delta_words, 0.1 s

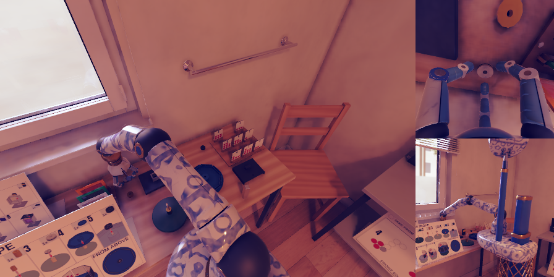R -397 798 509, -5 100 8, -97 -3 -25, 48, tips 0 -32 147, 28 16 147, -27 16 146. Base. Head -29 46. Camera 1549, 0 72 69, 100 0 0

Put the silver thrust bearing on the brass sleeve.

R right 1 down 2 close 1t500500500i501500500m500500500 B500500500
